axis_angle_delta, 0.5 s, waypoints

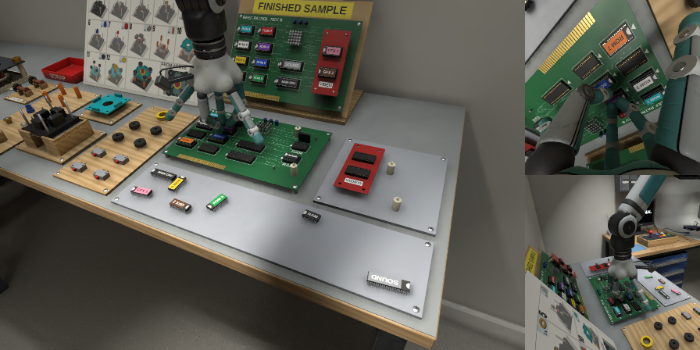R 605 280 33, 0 0 -100, 95 32 0, 11, tips 0 -14 146, 112 -36 130, 8 10 145, -9 11 145, -109 -35 133. Camera 269 -257 406, 48 60 -64, 74 -67 -7

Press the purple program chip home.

position: -0.5 -0.2 -1.7; rotation: -0.41 0.91 0.00 0.2; gripper: 1.3; thumb: 0.0 -0.1 0.1; index: 0.1 0.0 -0.1; middle: 0.1 0.4 0.3; ring: 0.1 0.1 0.2; little: -0.2 -0.1 -0.2
